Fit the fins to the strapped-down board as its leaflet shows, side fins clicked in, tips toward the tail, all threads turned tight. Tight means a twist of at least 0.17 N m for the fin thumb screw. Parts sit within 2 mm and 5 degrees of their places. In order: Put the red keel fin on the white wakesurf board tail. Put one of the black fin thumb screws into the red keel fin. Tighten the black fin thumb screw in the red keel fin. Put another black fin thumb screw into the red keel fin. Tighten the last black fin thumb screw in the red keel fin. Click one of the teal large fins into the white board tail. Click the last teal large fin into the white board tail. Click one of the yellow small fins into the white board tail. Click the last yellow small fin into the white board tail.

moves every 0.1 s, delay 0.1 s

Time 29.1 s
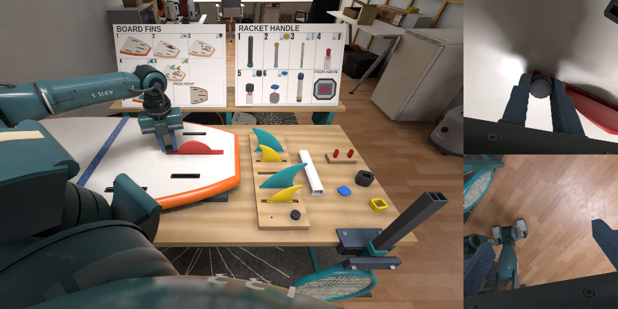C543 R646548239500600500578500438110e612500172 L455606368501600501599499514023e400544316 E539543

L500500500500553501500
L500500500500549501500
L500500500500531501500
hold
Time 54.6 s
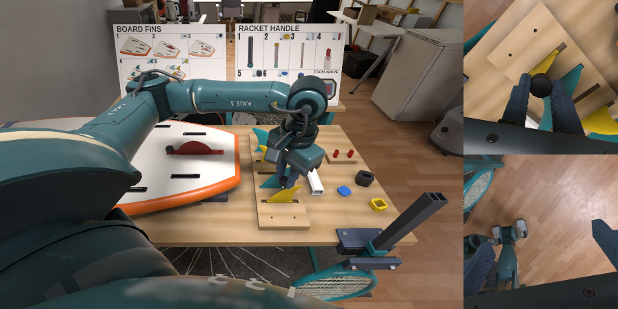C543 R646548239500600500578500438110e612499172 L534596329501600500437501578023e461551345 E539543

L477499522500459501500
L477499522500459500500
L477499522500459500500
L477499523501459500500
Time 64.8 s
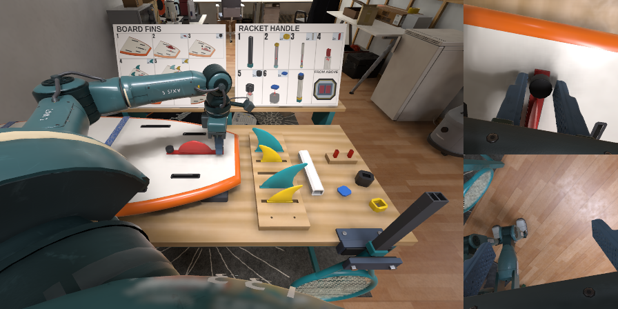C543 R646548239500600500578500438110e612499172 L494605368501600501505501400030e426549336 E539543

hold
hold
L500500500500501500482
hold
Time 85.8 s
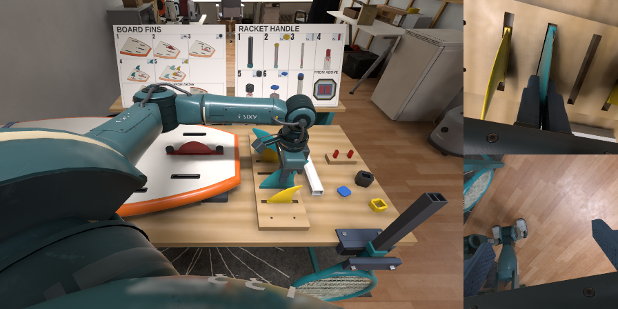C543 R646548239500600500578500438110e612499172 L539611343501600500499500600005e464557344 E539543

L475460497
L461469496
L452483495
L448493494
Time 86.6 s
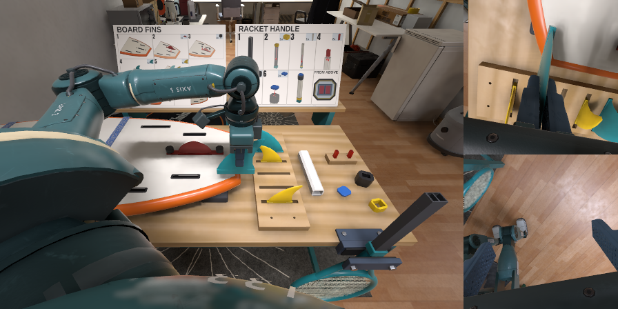C543 R646548239500600500578500438110e612499172 L505592339501600501499499600005e430547339 E539543

L445499493
L445499494
L446499494
L446499494e459486449
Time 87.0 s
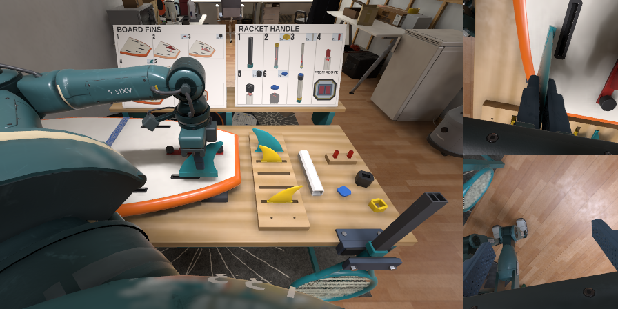C543 R646548239500600500578500438110e612499172 L481592337501600501499499600005e407541323 E539543

L446499494e464487444
L446499494
L446499493
L447500494
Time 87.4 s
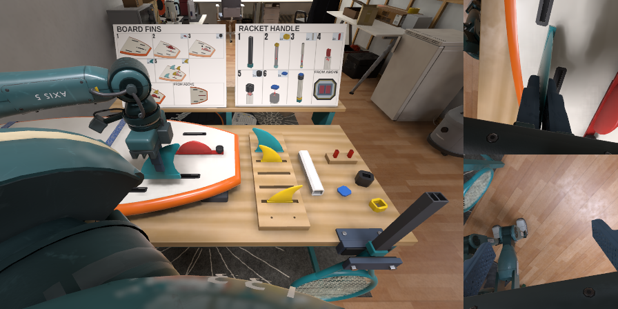C543 R646548239500600500578500438110e612499172 L457591334501600501499499600005e391534298 E539543

L455504495
L464509496e494497465
L480514498
L494516499
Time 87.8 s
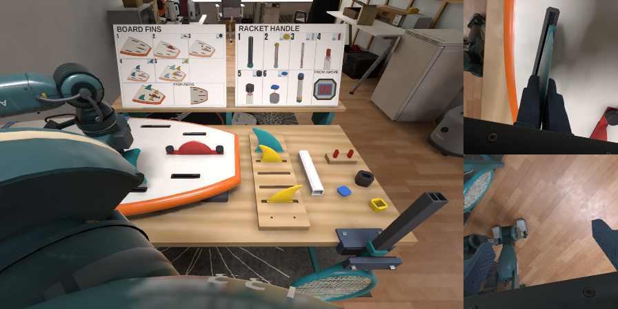C543 R646548239500600500578500438110e612499172 L437593332501600501499499600005e385530277 E539543

L500510500
L500503500
hold
L500500500
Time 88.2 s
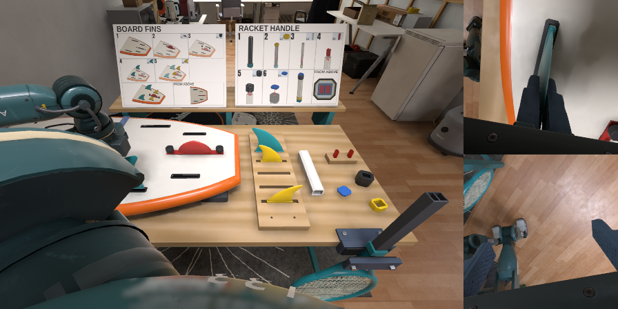C543 R646548239500600500578500438110e612499172 L436598331501600501499499600005e385530277 E539543

hold
hold
L500502500
L500504500
L500504500
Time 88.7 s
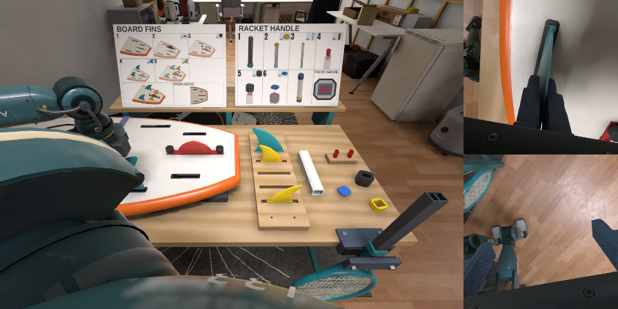C543 R646548239500600500578500438110e612499172 L436599332501600501499499600005e385530277 E539543

L500504500
L500504500
L500504500
L500505500
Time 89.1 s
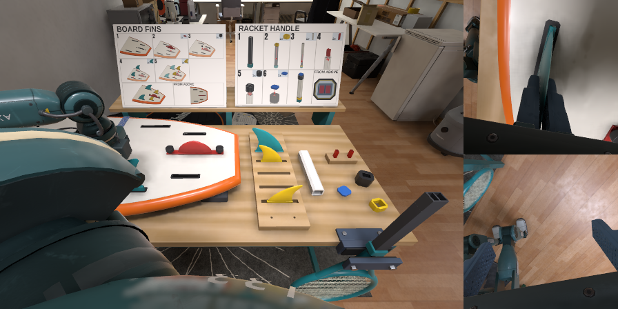C543 R646548239500600500578500438110e612499172 L436600332501600501499499600005e385529277 E539543

L500505500
L500503500
hold
hold
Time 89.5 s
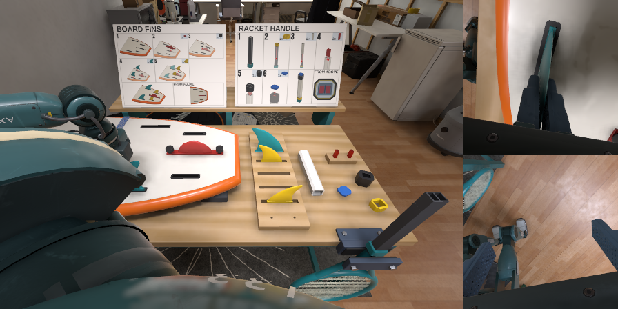C543 R646548239500600500578500438110e612499172 L436602332501600501499499600005e386529278 E539543

L501503500
L501506500
L500507500
L500506500
L500509500
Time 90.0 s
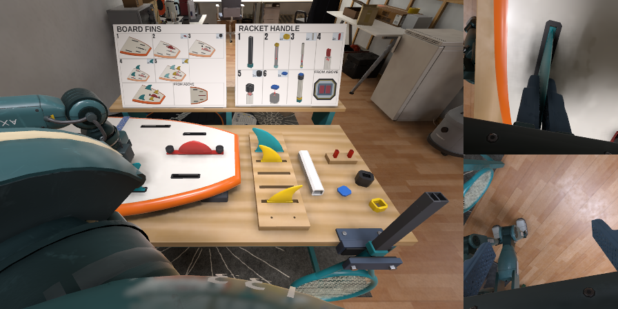C543 R646548239500600500578500438110e612499172 L436603332501600501499499600005e386529279 E539543

L500512500
L500514500
L500516500e499505502
L500517499
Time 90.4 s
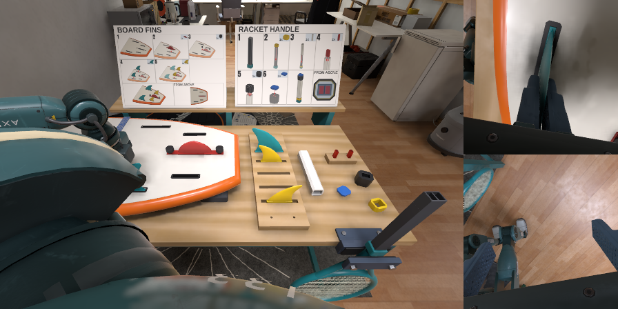C543 R646548239500600500578500438110e612499173 L436604332500600501499499600005e385529280 E539543

hold
hold
hold
L500511500
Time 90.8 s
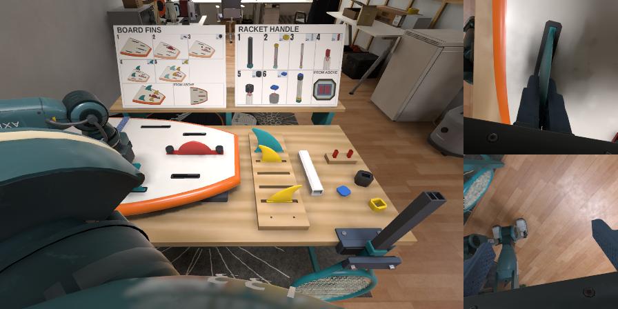C543 R646548239500600500578500438110e612499173 L436604332501600501499499600006e385530279 E539543

L500506500
L500501500
L500497500
L500496500
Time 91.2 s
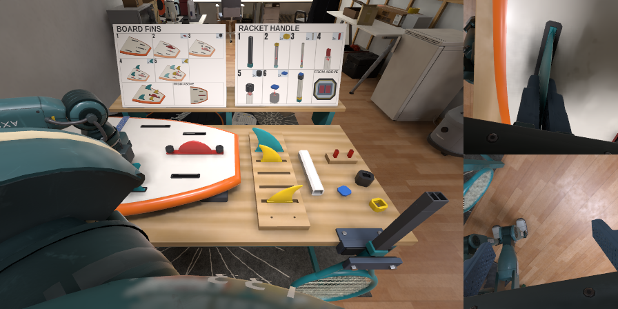C543 R646547239500600500578500438110e612499172 L436604331501600501499499600005e386530278 E539543

hold
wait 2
L500496500500501500525
hold
hold
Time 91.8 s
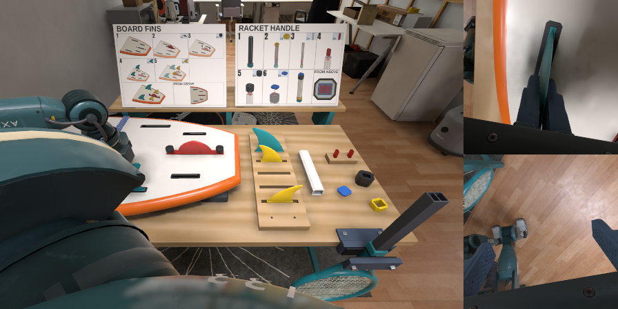C543 R646547239500600500578500438110e612499172 L436604332501600501499499600008e386530278 E539543

hold
hold
hold
hold
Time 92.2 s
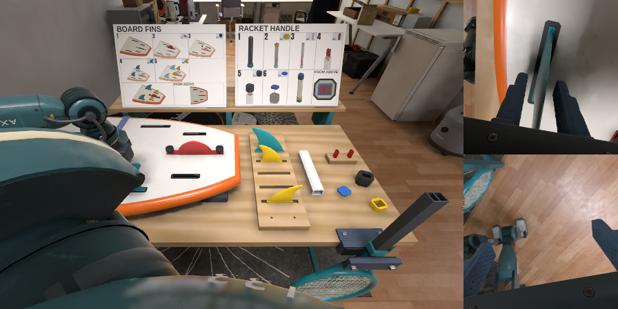C543 R646548239500600500578500438110e612499172 L436603332501600501500499600030e386530278 E539543

hold
L500490500
L501477500
L502463500
L503454502e499504498
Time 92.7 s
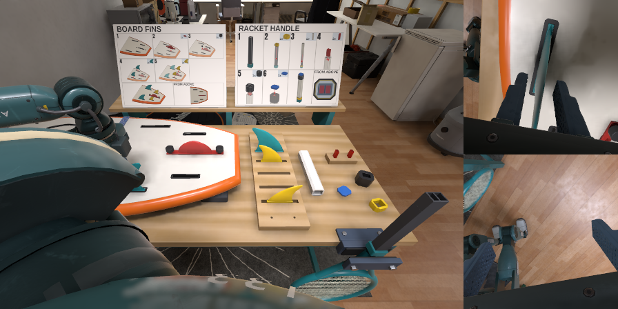C543 R646548239500600500578500438110e612499172 L436596332501600501500499600030e385529277 E539543

L512452507
L524458513
L537474519
L546489523
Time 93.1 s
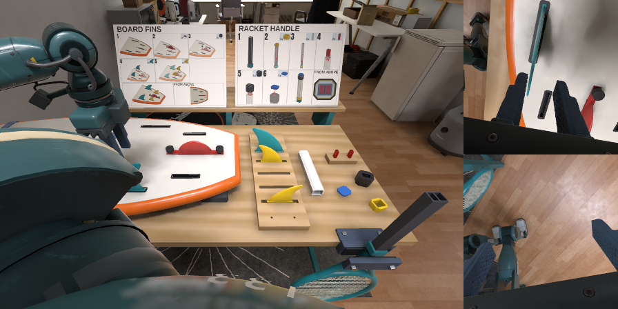C543 R646548239500600500578500438110e612499172 L443577336501600501500499600030e386531283 E539543

L549501525
L550506525
L550508524
L550508524
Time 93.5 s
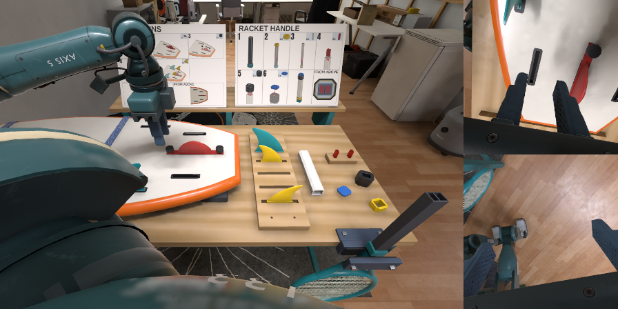C543 R646548239500600500578500438110e612499172 L465577346500600500500500600030e397535310 E539543

L550507525
L550507525e543516539
L549507524
L549507524
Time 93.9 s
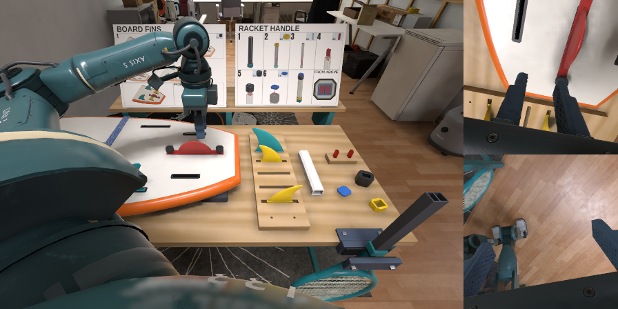C543 R646548239500600500578500438110e612499172 L487580357501600500500500600030e415543330 E539543

L549508524
L550507525
L549507525
L549507525
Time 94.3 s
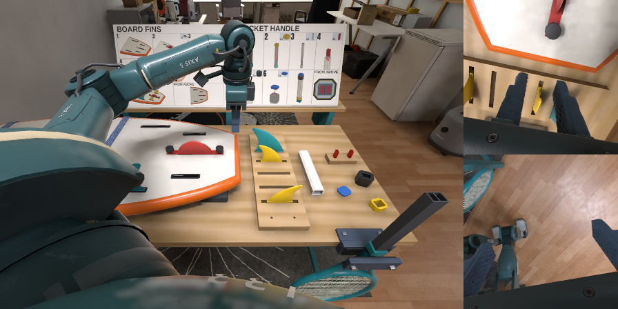C543 R646548239500600500578500438110e612499172 L509583367501600500500500600030e438548342 E539543

L549507526
L548507525
L546507524
L540509522
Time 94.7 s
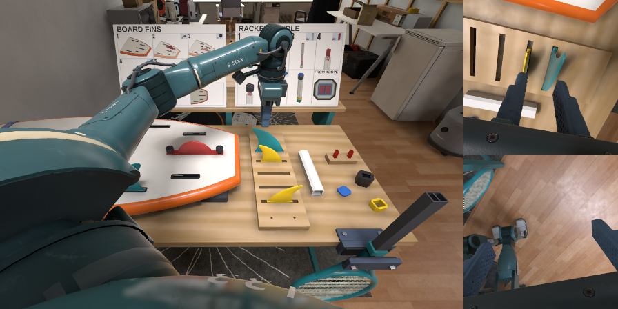C543 R646548239500600500578500438110e612499172 L530586378501600499500501600030e462549345 E539543

L525513514
L509516507
L500511503
hold
